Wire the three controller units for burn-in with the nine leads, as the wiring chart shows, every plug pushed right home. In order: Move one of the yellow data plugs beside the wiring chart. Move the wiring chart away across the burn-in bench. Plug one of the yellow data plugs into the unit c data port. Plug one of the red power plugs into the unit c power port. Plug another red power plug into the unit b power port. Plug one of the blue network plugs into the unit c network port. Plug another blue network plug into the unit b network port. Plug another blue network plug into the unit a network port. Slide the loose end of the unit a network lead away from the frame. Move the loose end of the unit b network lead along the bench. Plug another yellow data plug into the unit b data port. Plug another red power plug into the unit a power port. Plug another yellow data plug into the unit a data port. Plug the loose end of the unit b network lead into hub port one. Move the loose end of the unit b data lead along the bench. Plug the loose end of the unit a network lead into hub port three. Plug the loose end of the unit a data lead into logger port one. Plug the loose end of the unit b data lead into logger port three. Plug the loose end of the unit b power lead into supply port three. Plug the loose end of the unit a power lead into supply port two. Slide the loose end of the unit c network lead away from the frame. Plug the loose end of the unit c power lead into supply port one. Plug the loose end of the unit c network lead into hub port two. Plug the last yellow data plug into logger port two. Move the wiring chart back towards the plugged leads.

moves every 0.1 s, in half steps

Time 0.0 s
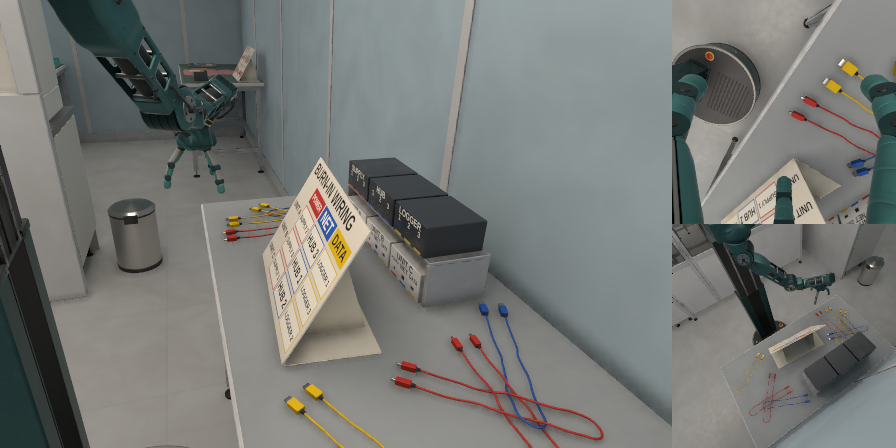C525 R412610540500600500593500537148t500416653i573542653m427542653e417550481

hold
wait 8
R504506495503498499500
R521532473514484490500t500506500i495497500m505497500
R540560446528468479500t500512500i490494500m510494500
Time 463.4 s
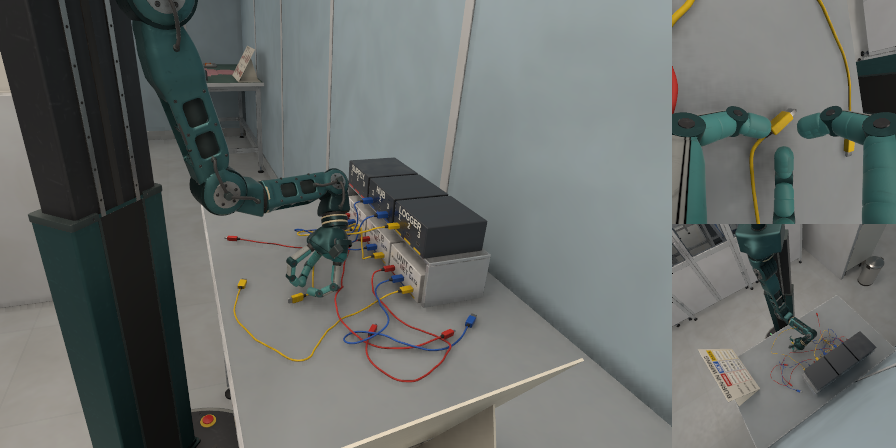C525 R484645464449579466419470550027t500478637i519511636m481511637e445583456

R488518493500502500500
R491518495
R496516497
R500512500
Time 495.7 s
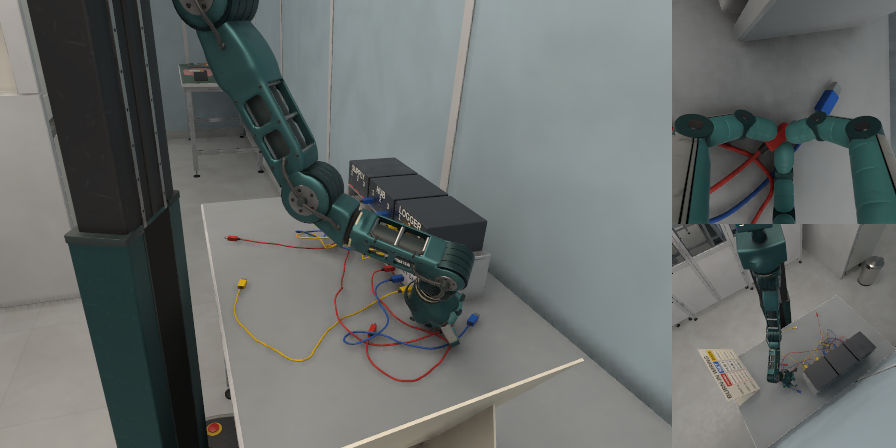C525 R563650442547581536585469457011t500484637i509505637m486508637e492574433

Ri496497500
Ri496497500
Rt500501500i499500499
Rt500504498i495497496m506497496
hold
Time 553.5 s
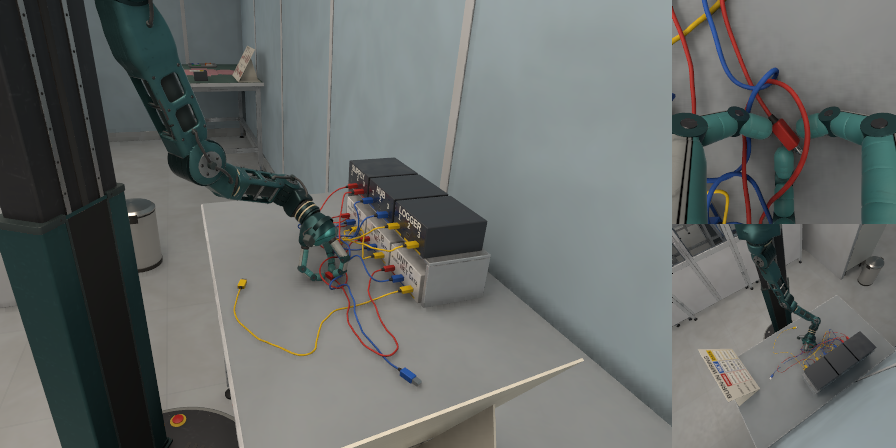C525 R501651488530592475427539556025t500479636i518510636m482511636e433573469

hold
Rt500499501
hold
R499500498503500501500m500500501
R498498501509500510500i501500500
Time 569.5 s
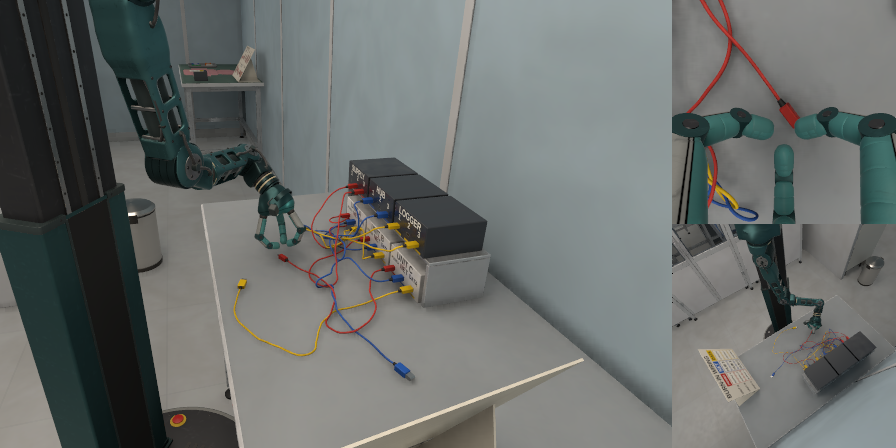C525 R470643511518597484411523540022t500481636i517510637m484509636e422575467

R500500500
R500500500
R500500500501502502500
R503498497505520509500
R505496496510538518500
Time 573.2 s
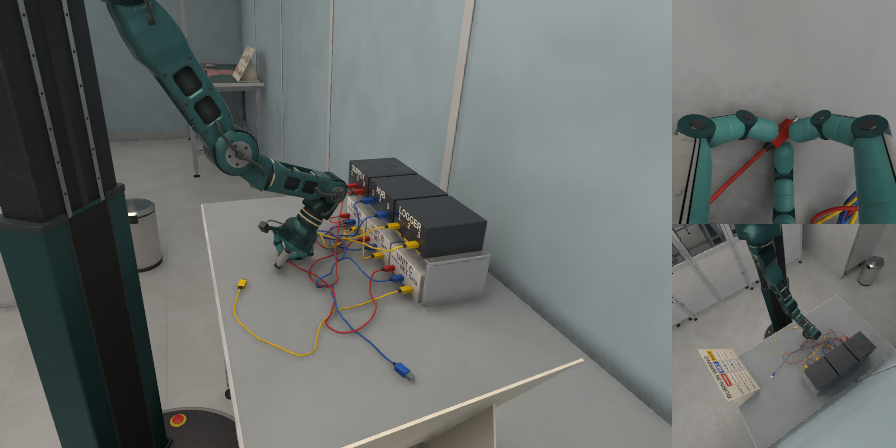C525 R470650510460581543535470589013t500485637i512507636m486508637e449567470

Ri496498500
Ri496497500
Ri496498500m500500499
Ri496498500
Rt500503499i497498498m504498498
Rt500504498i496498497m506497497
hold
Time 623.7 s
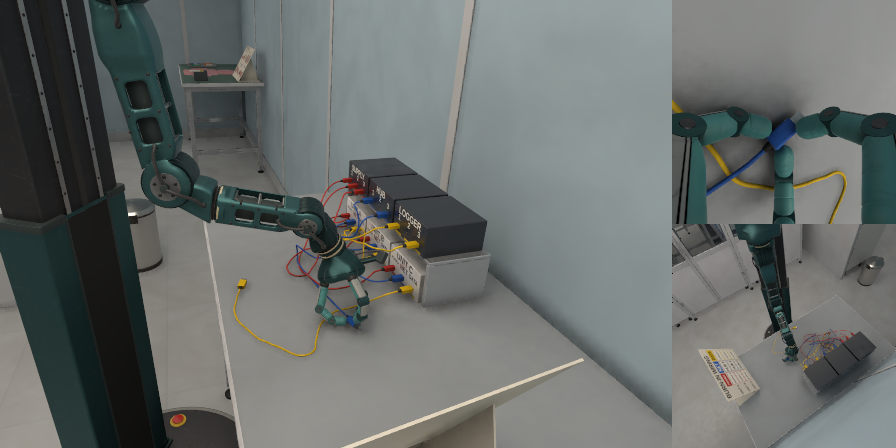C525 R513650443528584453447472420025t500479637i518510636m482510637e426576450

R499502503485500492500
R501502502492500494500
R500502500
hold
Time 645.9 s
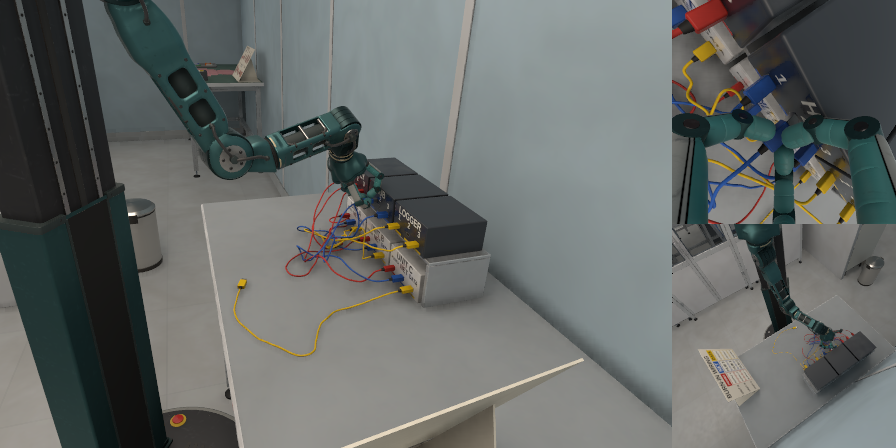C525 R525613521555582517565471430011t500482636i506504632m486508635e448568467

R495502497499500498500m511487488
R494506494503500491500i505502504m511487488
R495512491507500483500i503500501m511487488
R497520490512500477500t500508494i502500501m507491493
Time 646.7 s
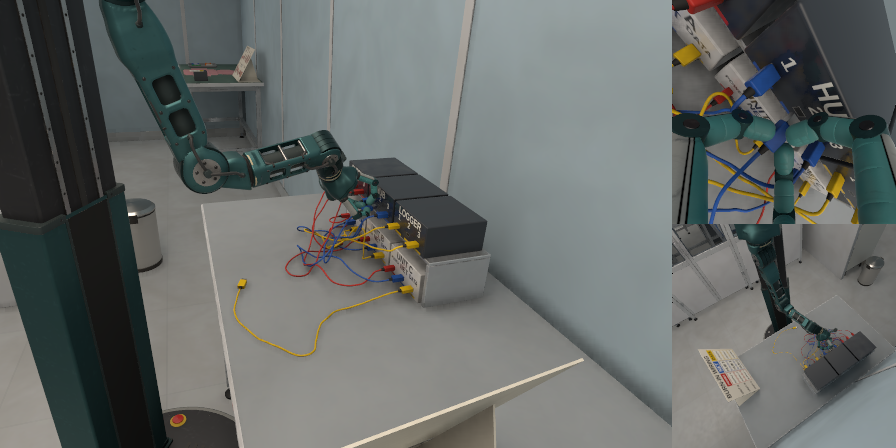C525 R525618519571567524558465426013t500482636i509505632m486508636e437574461

hold
Rm508495495
Rt500507496
hold
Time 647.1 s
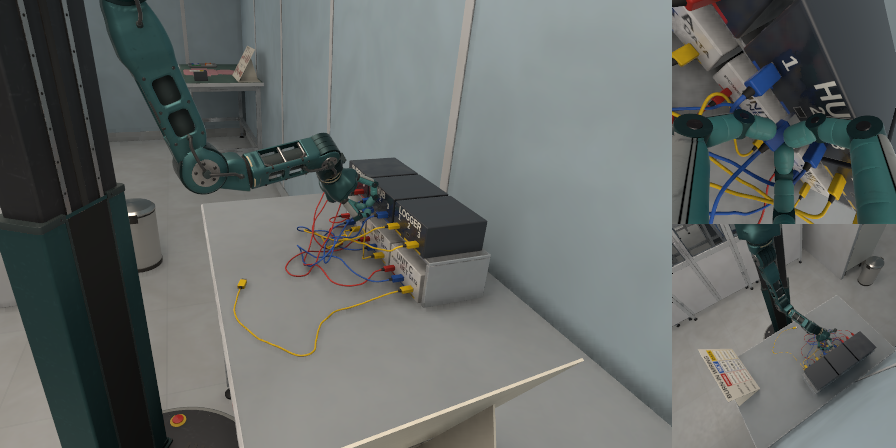C525 R525618519571566524558465426012t500483637i508505632m486508637e436574460

R504502501499498496500
R507502502500496494500
R508502504
R509500503
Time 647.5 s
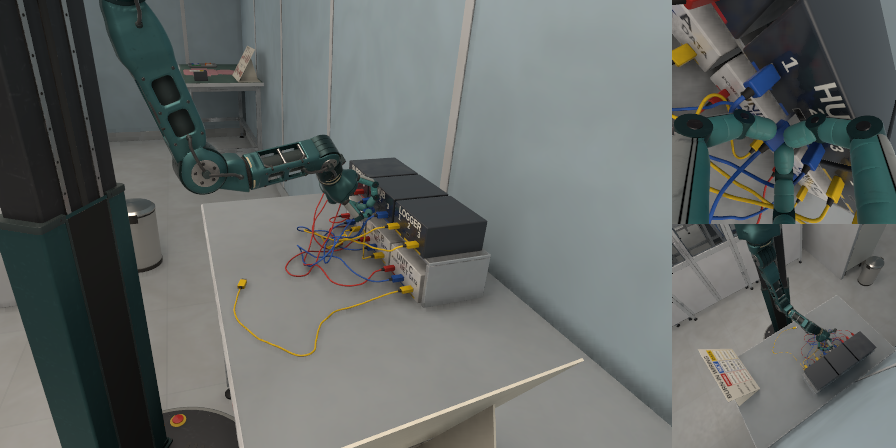C525 R526618519572564525558463427012t500483637i508505632m486508637e436574460

R512498505t500508495i498499499m510494494
R511498503t500509494i496498498m512493492
Rt500510493i495497497m513492491
R507500502t500512493i495497497m515492490
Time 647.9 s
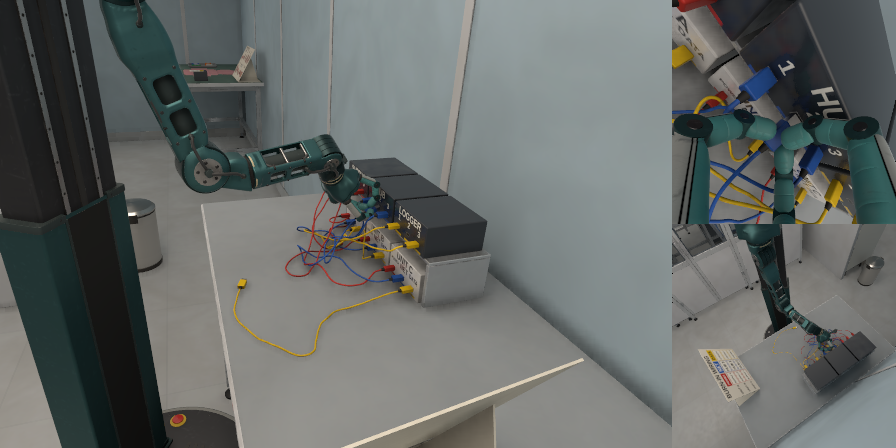C525 R527618520572565525558463427009t500483637i505503631m486508637e437573461

Rt500513491i495497496m516491488
Rt500514491m517490487
Ri497498498
R507498502i499499500
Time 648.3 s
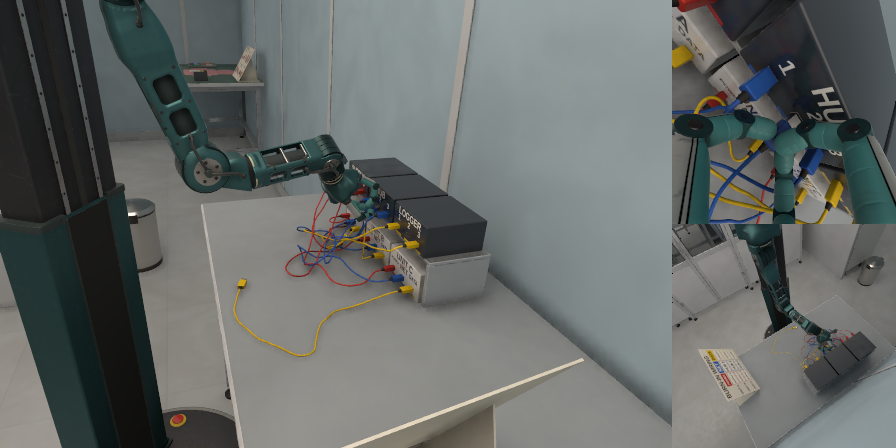C525 R527618520572565525558463428006t500483638i500500627m486508637e438573461

R507496502
R507494502
R509494503
R509494503
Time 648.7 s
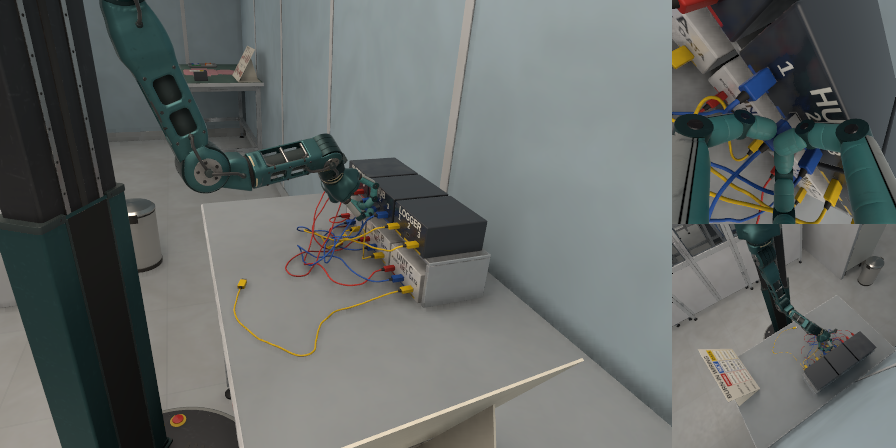C525 R526618520572565525558463428005t500483638i500500628m486508637e438573461

R509494503
hold
R509496503
hold
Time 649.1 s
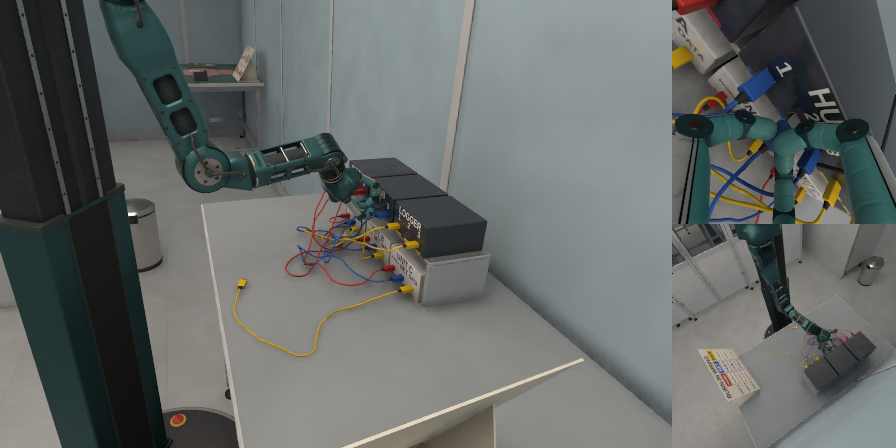C525 R527617520572565525558463427005t500484638i500500628m486508637e438573461

hold
hold
Rt500515490i499499500m518490487
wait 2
R509494503
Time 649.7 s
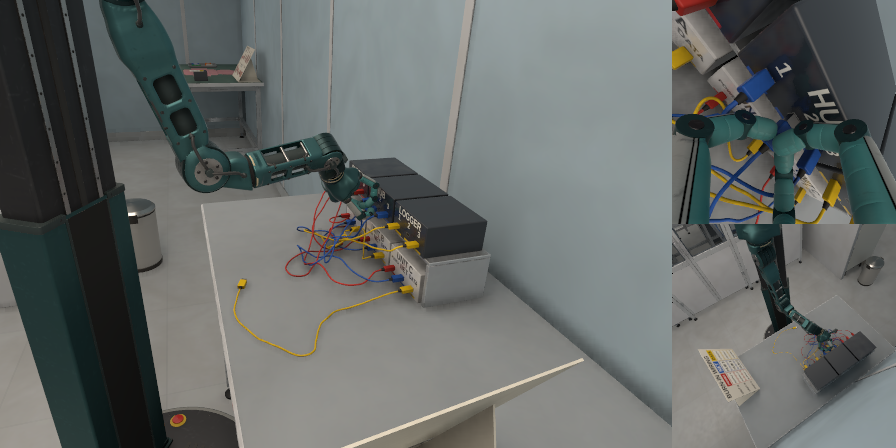C525 R527617520572565525558463427006t500484638i499499628m486508637e438573461

R509492503
R509490503
R509490503
R511490503
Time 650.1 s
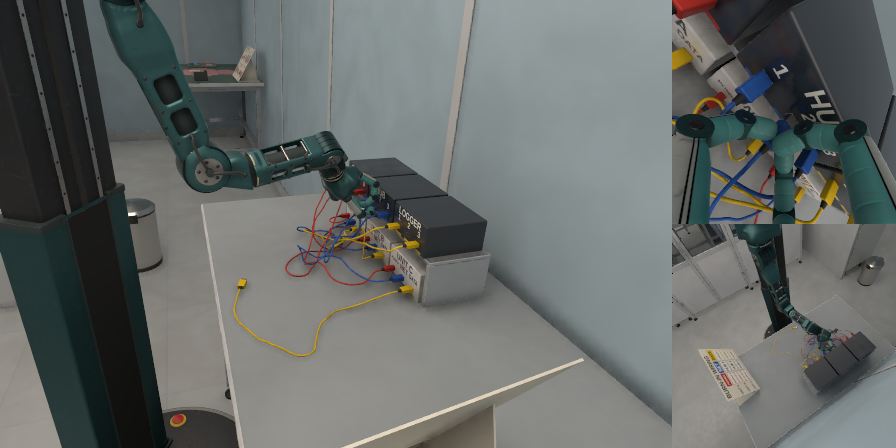C525 R527617520572565525558463428006t500484638i499499628m486508638e438573461

hold
R511492503
hold
hold
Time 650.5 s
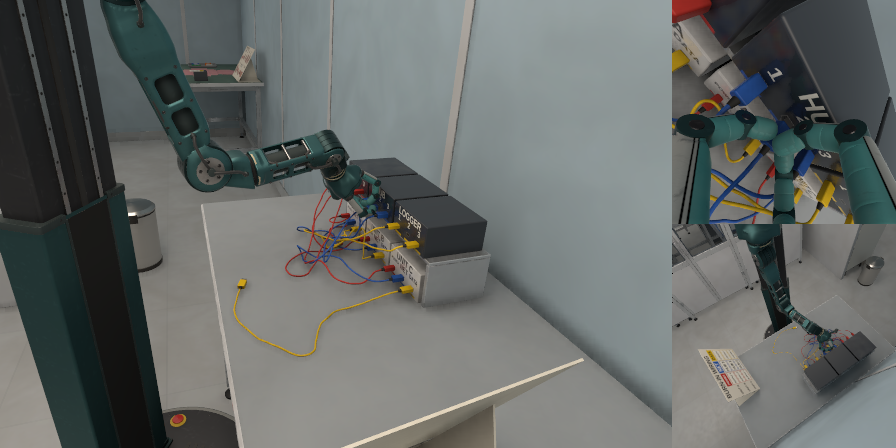C525 R528616520572565525558463428006t500484638i499499628m486508638e438573461

Rt500515490m519489486
hold
Rt500522483i492495492m527485475
R505500503501500497500t500527477i486492485m532481465
Rt500528475m533481463
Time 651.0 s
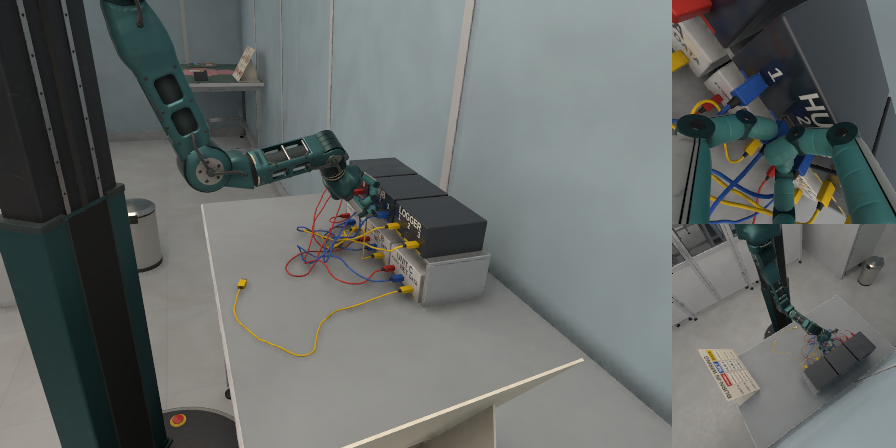C525 R528616520572564526558463427013t500484639i490494619m485508638e438573461

R507500502i492496494
Rt500529474i498499503m534480462
R509500503i501500507m535480462
R514500504501500497500t500530473i500500503m535480461
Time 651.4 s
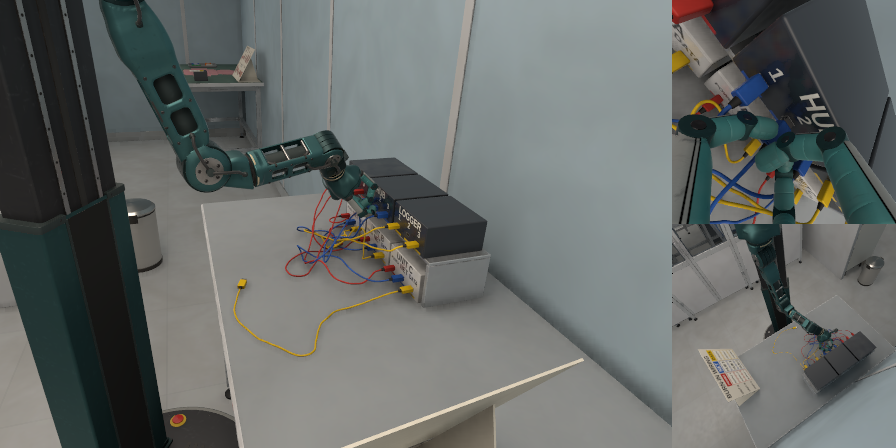C525 R527616520572564526558463428015t500485639i486492620m485508639e438573461

R518498505503500495500i499499499
R523498506504502492500i498499496m536479460
R528498508503502491500
R532496509503500491500i499500499
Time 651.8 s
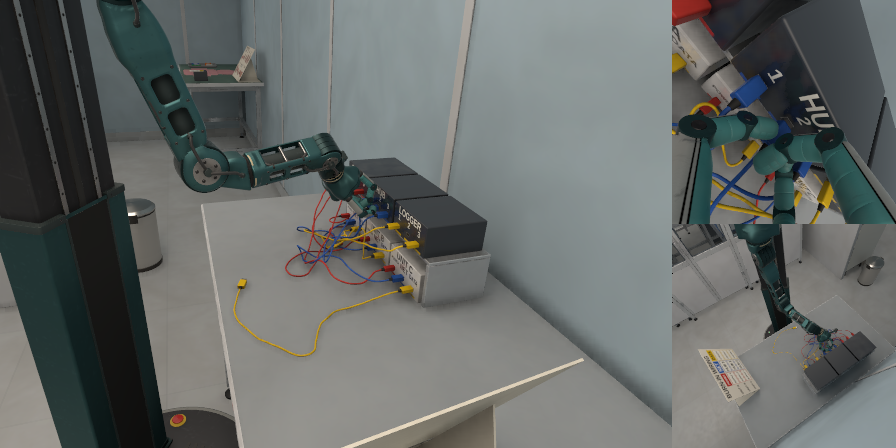C525 R528616521575561526557462427017t500485639i484491617m485509639e438573461

R535496510i500500502
R536496510502500493500
hold
Rt500530473i499500499
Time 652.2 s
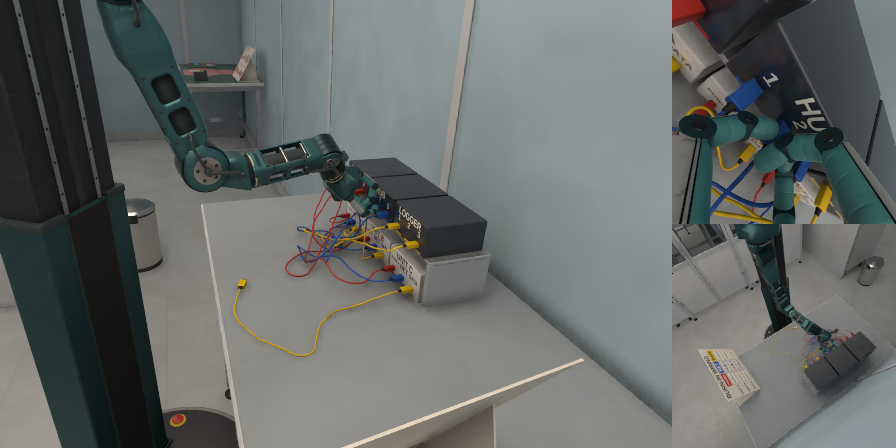C525 R529615521576560527556461427016t500485639i485491619m485509639e438573461

hold
hold
R527500506t500528477i503502503m534480466
R525500505t500525480i506504506m531482472
R521502506t500521484i509505509m527484478
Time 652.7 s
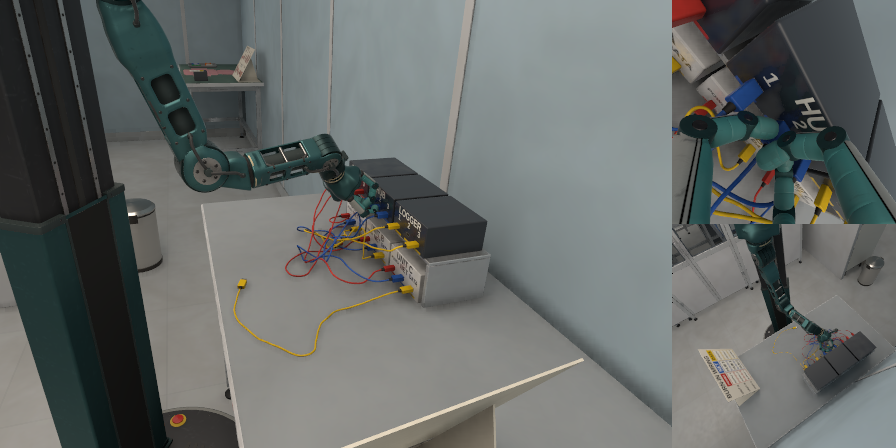C525 R529615521576559527556461427014t500485640i488493621m485509640e438573461

R518502505t500518488i510506510m523487484
R516502503t500514491i511506509m518490489
R511504501t500512493i510506507m515491491
R506504500i509505506m514492492
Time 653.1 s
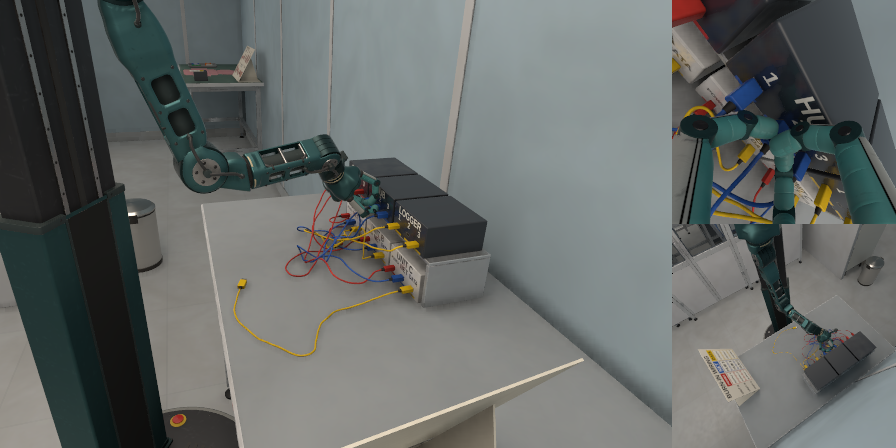C525 R529615521576559527556461427006t500485640i498499630m485508640e437573461

R499504498t500511494i507504506m513492493
R492504496t500509494i505503503m511494493
R487506493t500502495i509505503m505497495
R481504491t500496496i514508503m498501496
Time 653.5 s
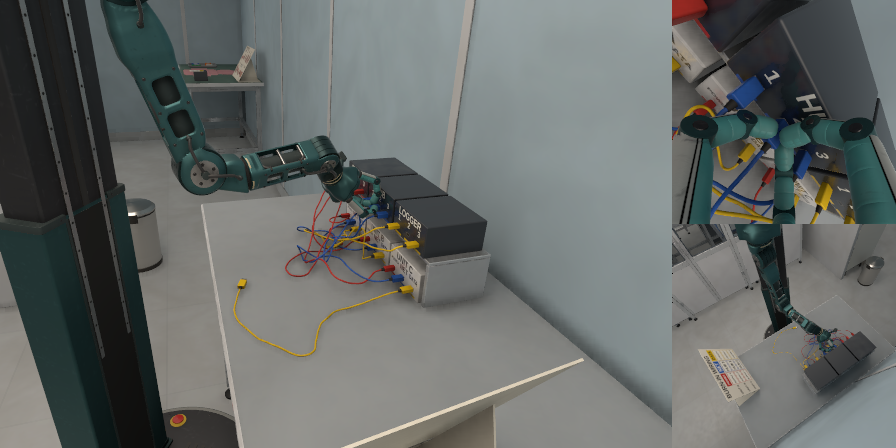C525 R528615520577558527555461427009t500484640i506503634m486508640e435574460

R474498491t500494496i514508502m496502496
R474492491t500494497i511506501m495503496
R479486494t500496499i505503501m496502499
R486490496t500499500
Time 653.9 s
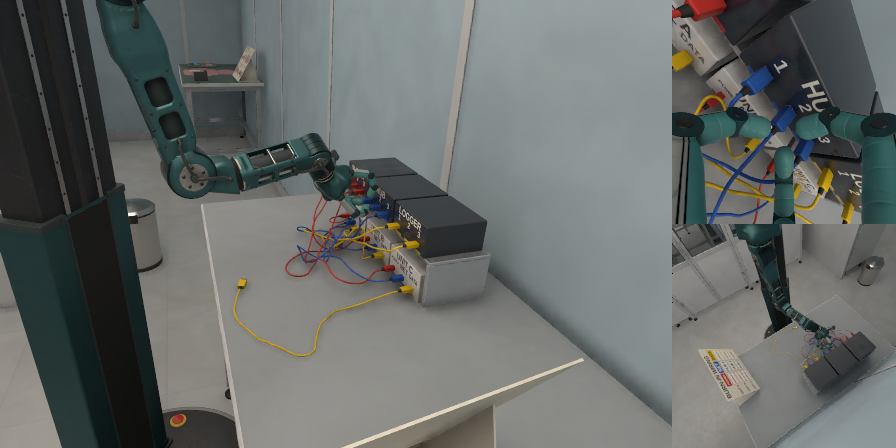C525 R523614519577558527556461427026t500478636i518511636m482511636e432575458

hold
hold
Rt500501500
Rt500500499
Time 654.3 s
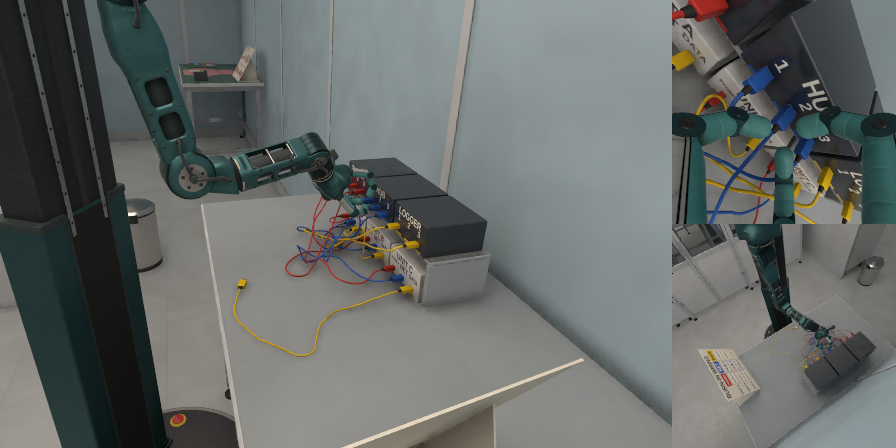C525 R523614519577558527556461427026t500479637i519511637m481511636e431575458

R486476494t500499500i501500500
R463444488
R451420484
R451410484
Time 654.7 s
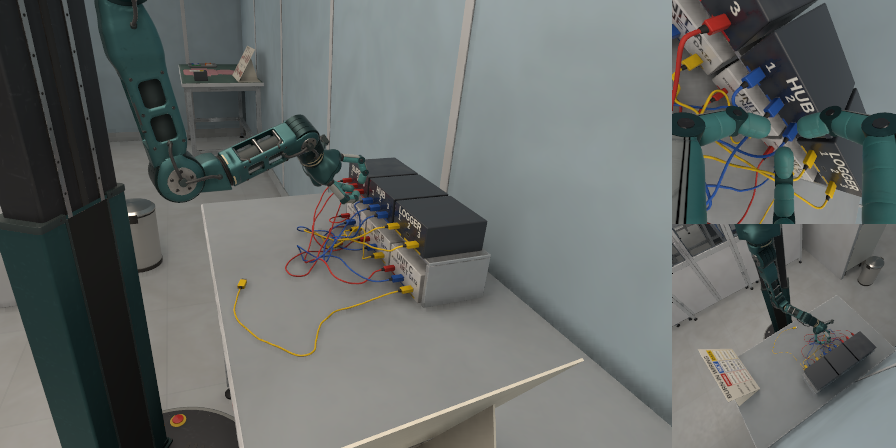C525 R515601516577558527556461427027t500478636i519511637m481511636e426576455

R465430488
R484466495
hold
hold
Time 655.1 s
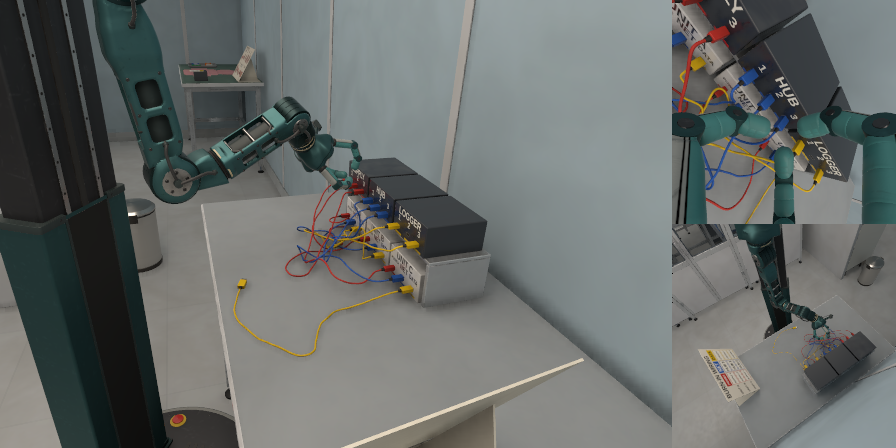C525 R512595515577558527556461427027t500478636i519511637m481511636e424576454

hold
hold
B499500500
B490500500
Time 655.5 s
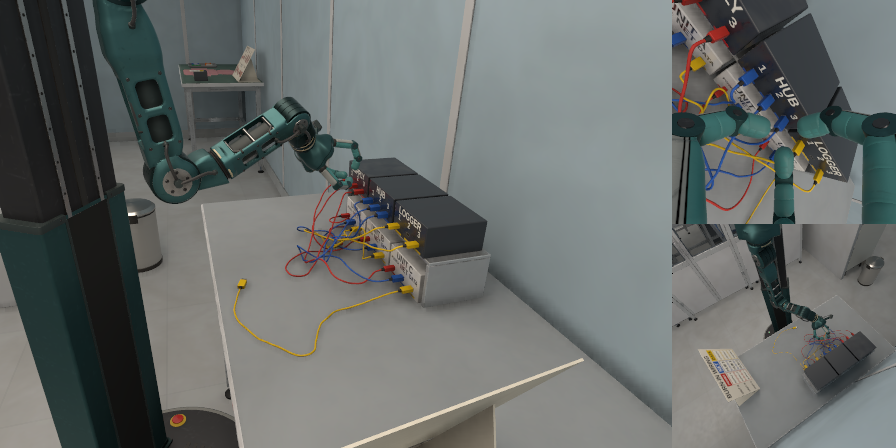C525 R512595515577558527556461427027t500478636i519511637m481511636e424576454

B474500500
B458500500
B449500500
B446500499
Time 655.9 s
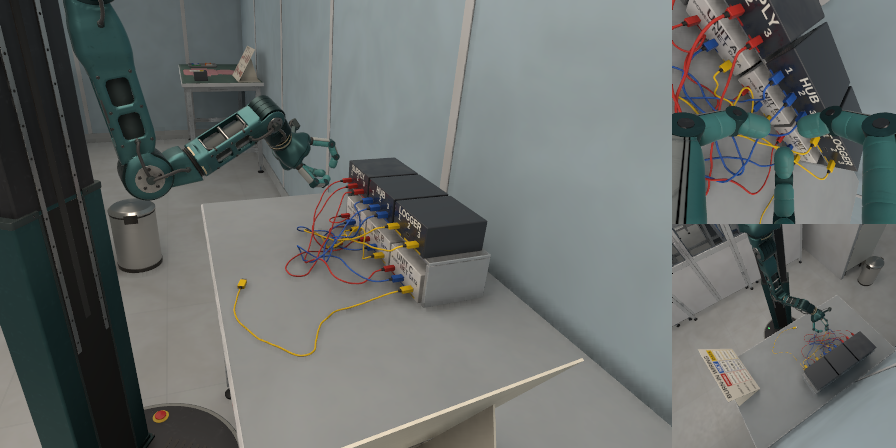C525 R495595519577558527556461427027t500478636i519511637m481511636e410576458

B450500499
B460500499
B476500500
B491500498
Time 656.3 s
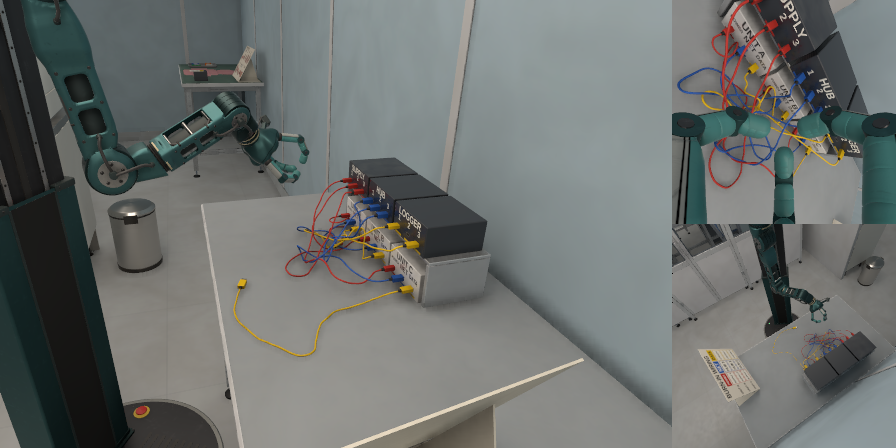C525 R480594522577558527555461426027t500478636i519511637m481511636e393576462

B500500490
B501500477
B501500463
B500500451
